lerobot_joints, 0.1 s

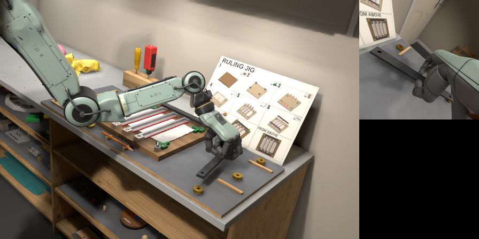R joints 33 25 84 -29 -82 46, 569 -425 805, 1 -4 -100, 14 -99 4, 9, tips 22 36 128, 24 74 131, 8 54 76, -14 52 68. Torso joints 591. Base. Camera -349 -937 1406, 72 55 -42, 64 -75 12
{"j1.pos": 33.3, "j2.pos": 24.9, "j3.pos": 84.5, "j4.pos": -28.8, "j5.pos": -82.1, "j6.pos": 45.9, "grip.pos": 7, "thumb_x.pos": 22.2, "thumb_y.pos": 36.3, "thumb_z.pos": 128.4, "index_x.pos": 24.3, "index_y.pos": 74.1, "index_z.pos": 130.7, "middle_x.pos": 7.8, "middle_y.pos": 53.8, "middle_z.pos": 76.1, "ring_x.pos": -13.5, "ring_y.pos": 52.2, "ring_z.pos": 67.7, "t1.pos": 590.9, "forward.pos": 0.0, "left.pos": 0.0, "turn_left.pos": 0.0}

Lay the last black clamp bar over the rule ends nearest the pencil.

{"j1.pos": 32.8, "j2.pos": 19.0, "j3.pos": 96.5, "j4.pos": -23.3, "j5.pos": -83.8, "j6.pos": 34.7, "grip.pos": 0, "thumb_x.pos": 23.2, "thumb_y.pos": 46.9, "thumb_z.pos": 124.5, "index_x.pos": 25.8, "index_y.pos": 63.4, "index_z.pos": 125.7, "middle_x.pos": 7.8, "middle_y.pos": 53.1, "middle_z.pos": 76.6, "ring_x.pos": -13.5, "ring_y.pos": 51.4, "ring_z.pos": 68.0, "t1.pos": 591.0, "forward.pos": 0.2, "left.pos": 0.0, "turn_left.pos": 0.0}
